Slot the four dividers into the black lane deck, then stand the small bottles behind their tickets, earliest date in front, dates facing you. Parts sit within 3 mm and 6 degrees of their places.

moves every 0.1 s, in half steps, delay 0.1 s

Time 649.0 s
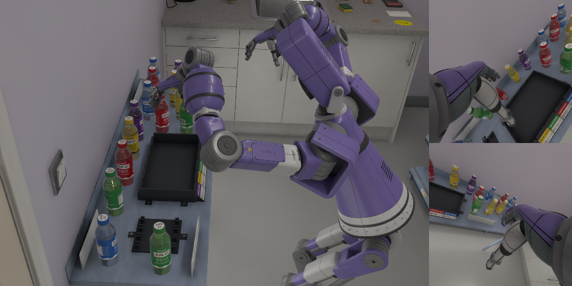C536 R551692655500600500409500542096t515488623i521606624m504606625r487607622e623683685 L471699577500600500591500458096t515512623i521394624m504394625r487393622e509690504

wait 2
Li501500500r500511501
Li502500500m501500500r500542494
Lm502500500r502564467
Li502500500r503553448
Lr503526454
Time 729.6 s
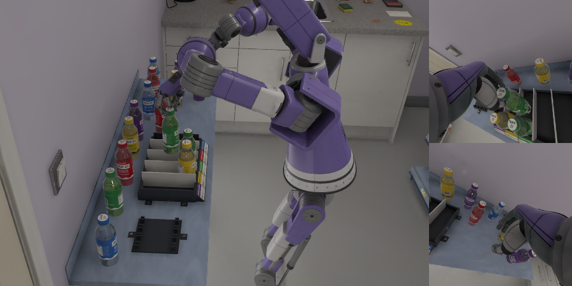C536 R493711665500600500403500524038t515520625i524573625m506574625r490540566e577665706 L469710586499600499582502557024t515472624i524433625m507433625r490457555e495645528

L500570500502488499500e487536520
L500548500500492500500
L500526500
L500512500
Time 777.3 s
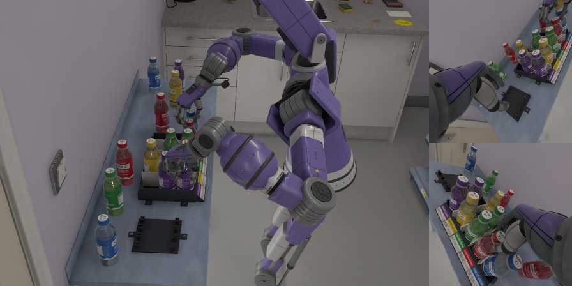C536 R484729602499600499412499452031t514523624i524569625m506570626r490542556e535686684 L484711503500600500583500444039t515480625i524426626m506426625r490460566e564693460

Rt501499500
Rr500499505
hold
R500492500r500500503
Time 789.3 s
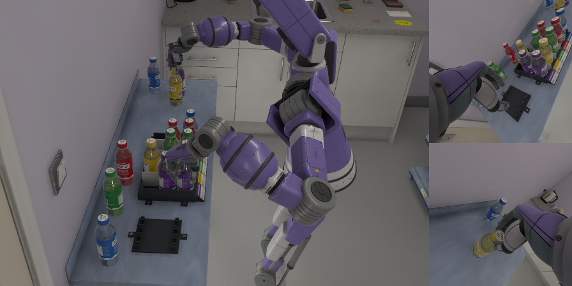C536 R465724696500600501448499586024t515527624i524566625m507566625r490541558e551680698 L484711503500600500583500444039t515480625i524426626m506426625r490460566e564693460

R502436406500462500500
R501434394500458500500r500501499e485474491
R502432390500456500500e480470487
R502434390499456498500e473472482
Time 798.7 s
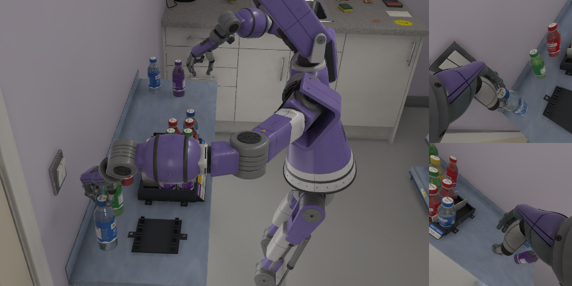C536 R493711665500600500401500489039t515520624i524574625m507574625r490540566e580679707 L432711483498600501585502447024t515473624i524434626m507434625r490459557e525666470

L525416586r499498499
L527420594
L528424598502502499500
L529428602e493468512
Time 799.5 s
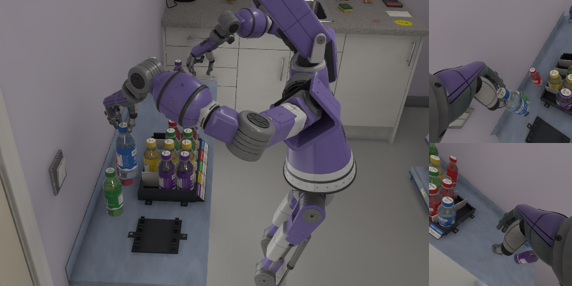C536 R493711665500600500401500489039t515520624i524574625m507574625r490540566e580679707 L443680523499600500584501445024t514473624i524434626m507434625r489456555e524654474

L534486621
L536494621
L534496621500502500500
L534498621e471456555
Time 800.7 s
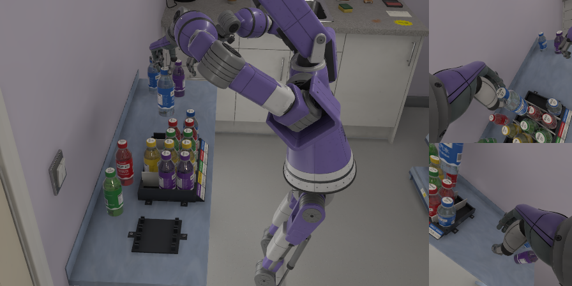C536 R493711665500600500401500489039t515520624i524574625m507574625r490540566e580679707 L465677603499600500581501441024t514472624i524434626m507434625r489456555e507629516

L518558566502502499500e484506558
L511582541e482516542
L506602521
L503616505
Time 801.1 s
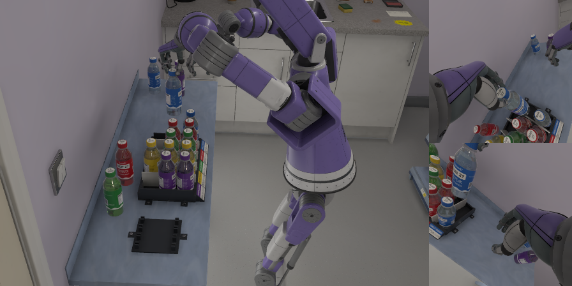C536 R493711665500600500401500489039t515520624i524574625m507574625r490540566e580679707 L469689618499600501581501441024t514472624i524434626m507434625r489456555e504629529

L502616499e474542517
L501612498e475544521
L500594500e476544519
L502574499e481538515
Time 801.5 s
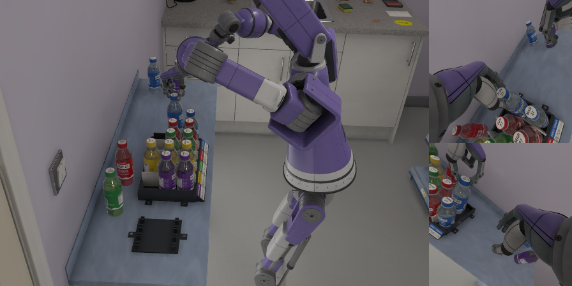C536 R493711665500600500401500489039t515520624i524574625m507574625r490540566e580679707 L470714619499600501581501441024t514472624i524434626m507434625r489456555e498638534

L500550500
L499526498
L501518498
L500506500
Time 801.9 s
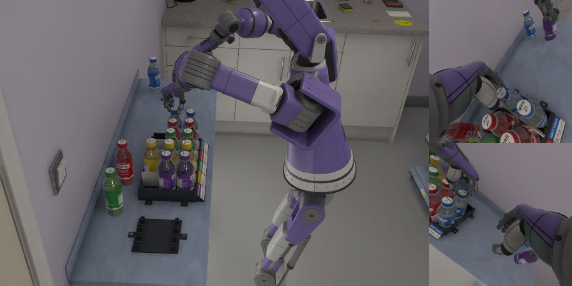C536 R493711665500600500401500489039t515520624i524574625m507574625r490540566e580679707 L470727619499600501580501441024t514472624i524434626m507434625r489456555e494645536

L500504500t502485496i499510497m499507498
L500502500t501495499i500503499m500502499
Lt500501500i500499500m500499500
L500504500t500501500i500498500
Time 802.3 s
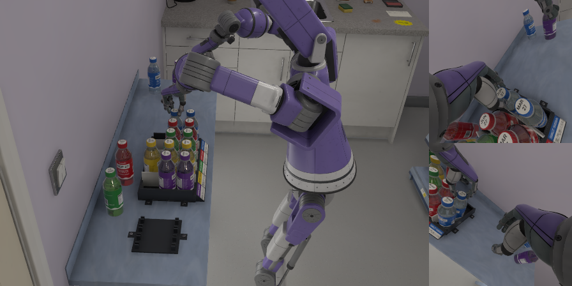C536 R493711665500600500401500489039t515520624i524574625m507574625r490540566e580679707 L470728619499600501580502441025t514474624i524434626m506434625r489456555e494646536

Lt500501500i499498500m500498500
Lt500502500i500497500m500497500
Lt500505500i500493500m500494500r500501502
L500498500t501506500m500494500r501502506
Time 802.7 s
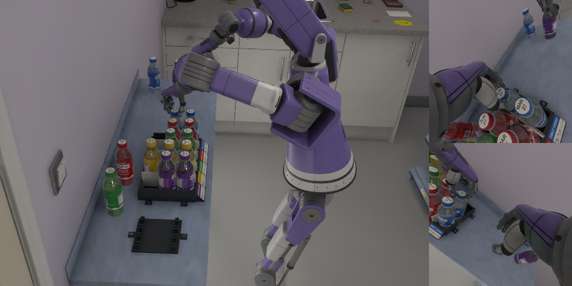C536 R493711665500600500401500489039t515520624i524574625m507574625r490540566e580679707 L470729619499600501580501441031t514476624i524431626m507431625r489456555e494647536

Lt501506500m500497500r501503506
Lt501502500i500499499m500499500r501502507
Lr500501505
Lt500498500r500500504
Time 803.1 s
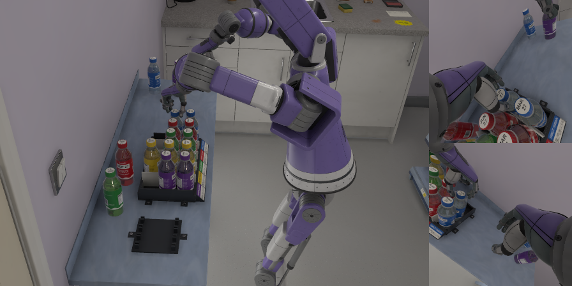C536 R493711665500600500401500489039t515520624i524574625m507574625r490540566e580679707 L470729619499600501580501441041t515482624i524425626m507426625r490459562e494647536

L501498496r500500502
L502496493t500497500i500502500m500502500
L503496495t500495500i500504500m500505500r500500501
L501500498
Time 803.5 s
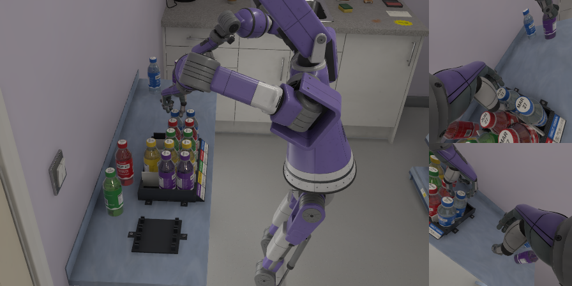C536 R493711665500600500401500489039t515520624i524574625m507574625r490540566e580679707 L470728618499600501581502441038t515479624i524427625m507427625r490460565e494646535

Lt500496500i500504500m500505500
Lt500496500i500504500m500505500
Lt500496500
Lt500496500i500504500m500499500
Lt500499500i499499501m500501500
Lt500492498i499503499m500505498r500500499
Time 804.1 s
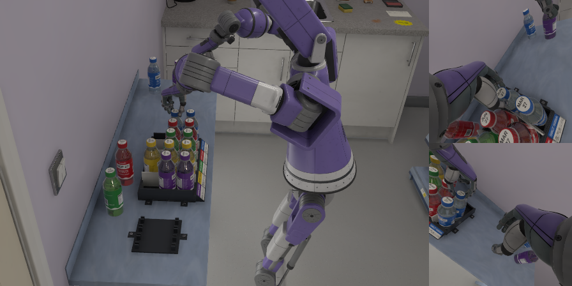C536 R493711665500600500401500489039t515520624i524574625m507574625r490540566e580679707 L470728618499600501580501441027t515474625i524432625m507432625r490459566e494646535

L500496500t501485496i499507498m499510497r500500497
L500492500m499509497
L499492502500498500500i499507498m499509497r500500497
L499494504500496500500t501483495i499508498m500509497r500500497
L497496505t501481494i499509498m500510496
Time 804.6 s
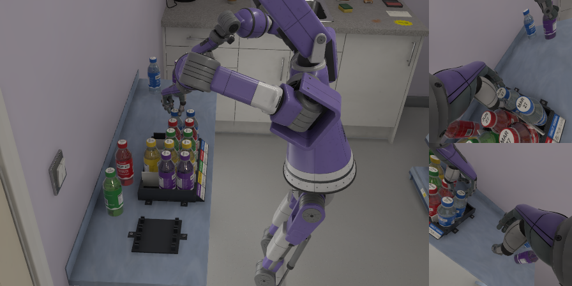C536 R493711665500600500401500489039t515520624i524574625m507574625r490540566e580679707 L470727618499600501581501441024t515473624i524433625m506434625r490459563e494646535

L497498503500498500500t502479493m500511496r500500497
L499500502500498500500i498510498r500500497
L500504500i498510497
L500504500t501480494r500499497
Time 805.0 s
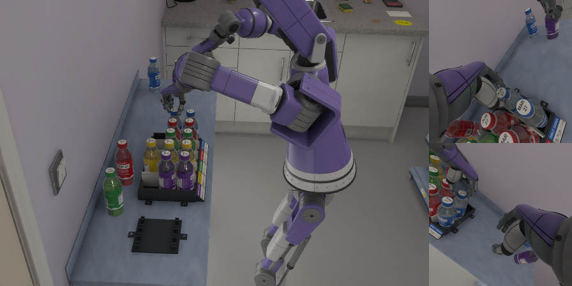C536 R493711665500600500401500489039t515520624i524574625m507574625r490540566e580679707 L470727619499600501582501443024t515472624i524433625m506434625r490459560e494646536

L500504500t501485496i499508498m500509497
Lt500495499i500502500m500503499r500500501
L500504500t500501500i500499500m500499500
Li500498500m500498500
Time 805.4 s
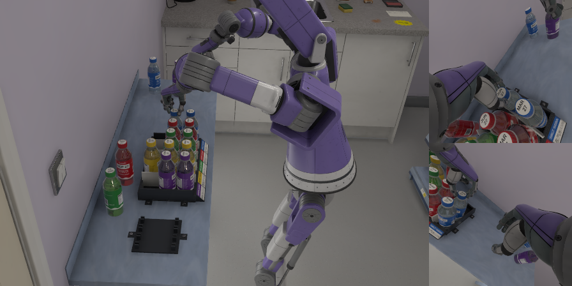C536 R493711665500600500401500489039t515520624i524574625m507574625r490540566e580679707 L470728619499600501582501443024t515472624i524433625m506434625r490458557e494646536

Lt500501500i500497500m500497500
Lt500501500i500497500m500497500
Lt500505500i500495500m500494500r500500501
Lt500506500r500501504
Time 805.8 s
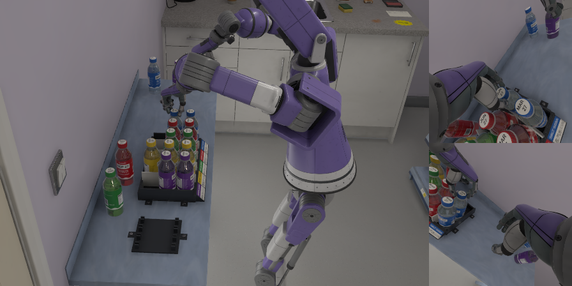C536 R493711665500600500401500489039t515520624i524574625m507574625r490540566e580679707 L470729619499600501582501443030t515475624i524430625m506431625r490459559e494647536

Lt500506500r500501505
Lt500503500m500499500r500500505
Lt500501500
Lt500499500r500500502
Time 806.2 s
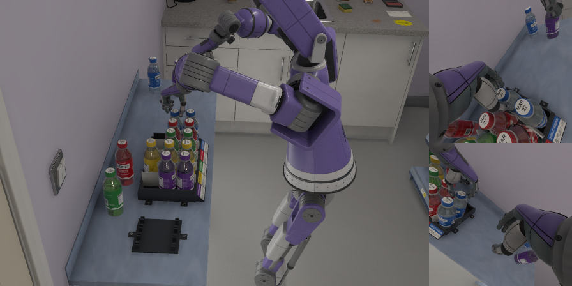C536 R493711665500600500401500489039t515520624i524574625m507574625r490540566e580679707 L470729619499600501582501443040t515481624i524426625m506426625r490460564e494647536

L500494500
L497486497
L488474487e509480485
L478466473500502500500e511476470
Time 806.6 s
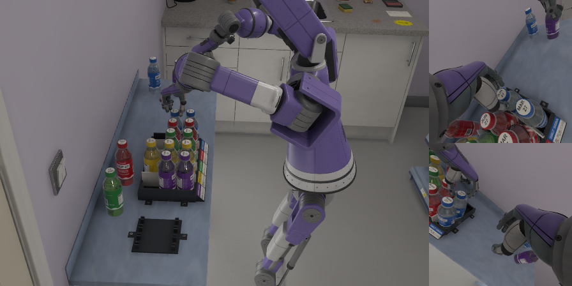C536 R493711665500600500401500489039t515520624i524574625m507574625r490540566e580679707 L469727619499600501582501443039t515480624i524426625m506426625r490460566e494646536

L462466452500504500500e509484448
L447476433500504500500e509494433
L435484420500506500500e505520418
L429494411500506500500e504534414
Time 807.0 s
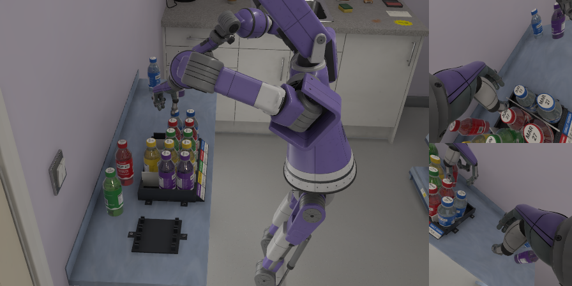C536 R493711665500600500401500489039t515520624i524574625m507574625r490540566e580679707 L462721609499600501581501441039t515480624i524426625m506426625r490460566e496643526

L426506410500506500500e505534426
L426506410500506500500e510528437
L428504409501506502500e510528446
L429504413501506502500e509530456
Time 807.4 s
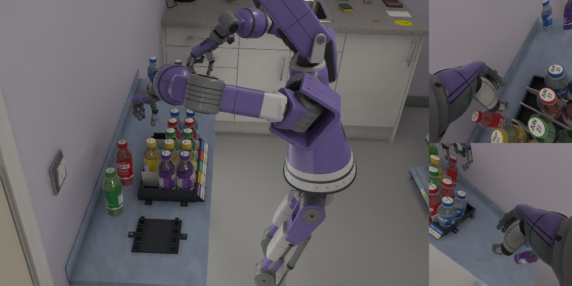C536 R493711665500600500401500489039t515520624i524574625m507574625r490540566e580679707 L446721589500600501578501437039t515480624i524426625m506426625r490460566e498650509

L435510418498506501500e505534465
L448504435e504526476
L465508453500504500500e500522485
L478504473
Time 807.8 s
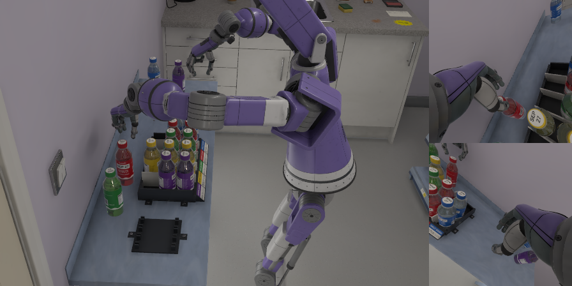C536 R493711665500600500401500489039t515520624i524574625m507574625r490540566e580679707 L432722572499600501575501434039t515480624i524426625m506426625r490460566e499656501

L489498490
L498500499
hold
hold
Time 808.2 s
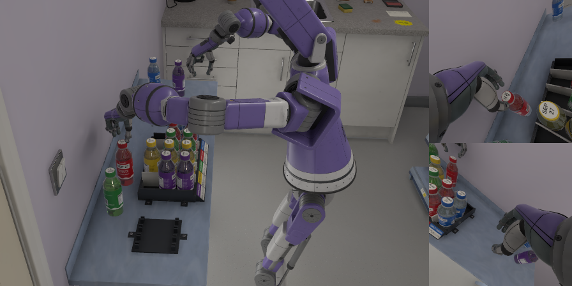C536 R493711665500600500401500489039t515520624i524574625m507574625r490540566e580679707 L429722568499600501574502433039t515480624i524426625m506426625r490460566e499658500

hold
L500510500
L500518500
L500524500
L500526500t500497500i500503500m500503500
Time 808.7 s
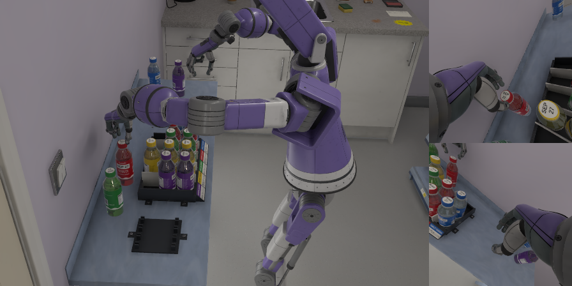C536 R493711665500600500401500489039t515520624i524574625m507574625r490540566e580679707 L429724568499600501574502433039t515480624i524426625m506426625r490460566e499659500

L500522500t500495500i500505500m500505500
L500514500t500495500m500505500
L500508500t500495500i500505500m500505500
Lt500496500i500505500m500505500
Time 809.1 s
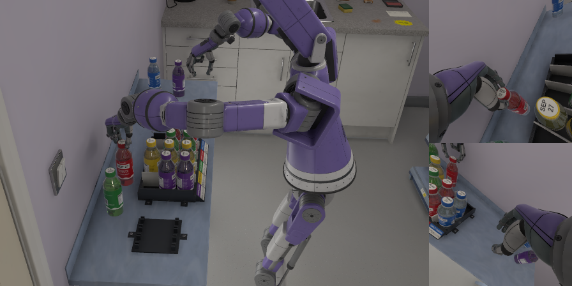C536 R493711665500600500401500489039t515520624i524574625m507574625r490540566e580679707 L429729568499600501574502433031t515476624i524430625m506430625r490460566e499661500

L500502500t500496500i500505500m500505500
Lt500497499i499502499m500502499
Lt501488497i499505499m500504498r500499498
Lt502480494i499508497m500508496r500500497
L502498499t502479493i499510497m500509496
L502492499t502479494i498511497m500511496r500500497
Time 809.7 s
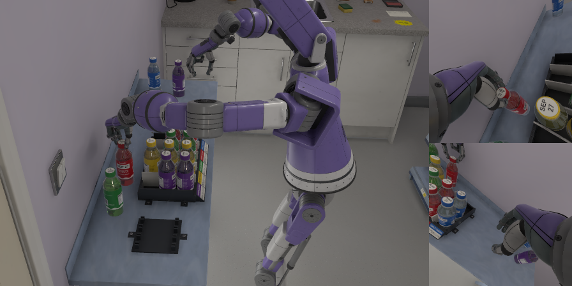C536 R493711665500600500401500489039t515520624i524574625m507574625r490540566e580679707 L429729568499600501574502433024t515472624i524433625m506433625r490460564e498661501

L501476502500496500500i498511497r500500497
L501458504500490500500
L507438511500480500500r500500497
L513422519500468500500
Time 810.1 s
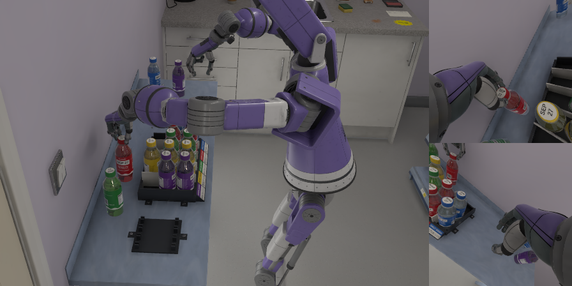C536 R493711665500600500401500489039t515520624i524574625m507574625r490540566e580679707 L430724568499600501578501437024t515472624i524433625m507434625r490460560e499659500

L524412535500456500500e510442520
L536416548499448498500r500499498
L549424568498442499500
L559434582498436501500
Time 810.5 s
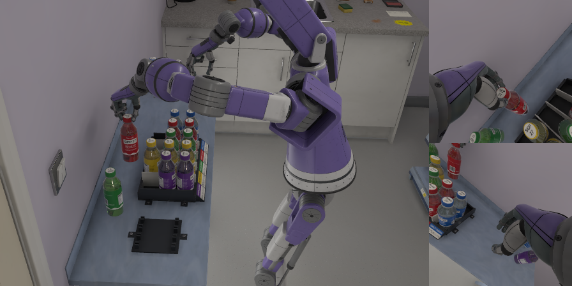C536 R493711665500600500401500489039t515520624i524574625m507574625r490540566e580679707 L436706577499600501595501468024t515472624i524433625m507434625r490459558e501647505

L562450587500436500500r500499499e504434607
L560470585499436498500e505448619
L553500573499436498500e501472622
L543532559500438500500r499499499e491508606
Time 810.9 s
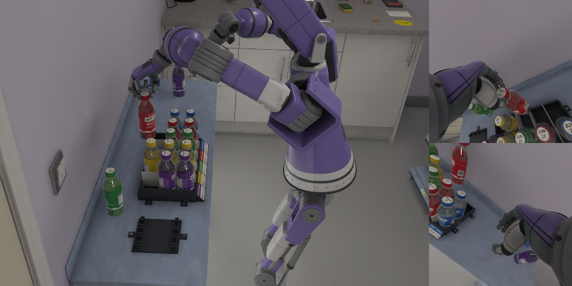C536 R493711665500600500401500489039t515520624i524574625m507574625r490540566e580679707 L449697595499600500599501516024t515472624i524433625m507434625r490458557e502633527

L527560540498438501500e474552588
L517588524499438498500e467576577
L506598509499446498500
L502590501500456500500
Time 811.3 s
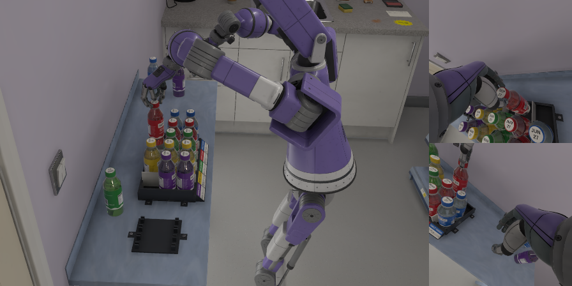C536 R493711665500600500401500489039t515520624i524574625m507574625r490540566e580679707 L454710603499600499584501554024t515472624i524433625m507434625r489457556e497642547

L502570499500468500500
L502548499500480500500
L500530500500490500500
L500516500
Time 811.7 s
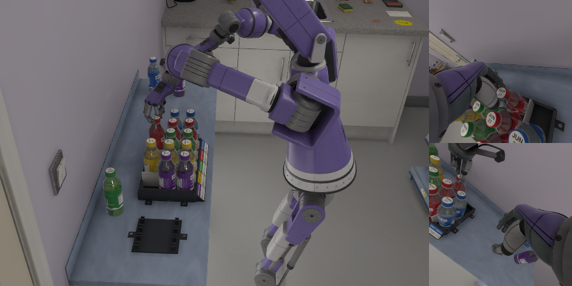C536 R493711665500600500401500489039t515520624i524574625m507574625r490540566e580679707 L454726603499600499567501574024t515472624i524433625m507434625r489457556e494653555

L500506500
L500504500500500500500t501484495i499508498m499508497
L500504500t500495499i500503499m500503499
Lt500501500i500499500m500499500
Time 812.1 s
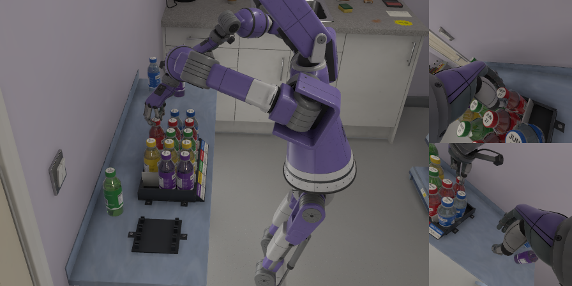C536 R493711665500600500401500489039t515520624i524574625m507574625r490540566e580679707 L454728603499600499566501575024t515473624i524433625m506434625r489457556e494654555

L500504500t500501500i500498500
L500504500500500500500t500501500i500498500m500498500
Lt500502500i500497500m500497500
Lt500506500i500494500m500494500r500501502
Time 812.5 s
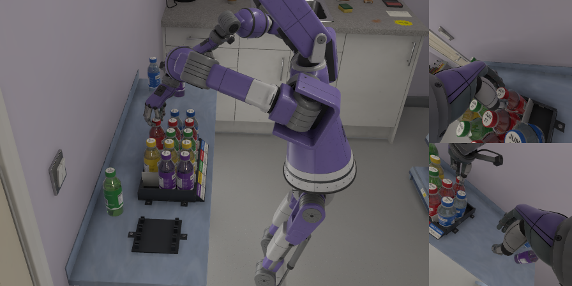C536 R493711665500600500401500489039t515520624i524574625m507574625r490540566e580679707 L454729603499600499566501575028t515475624i524432625m507432625r489457556e494655555

Lt500506500i500496500r500501505
Lt500504500i500497500r501503506
Lr501502507
hold
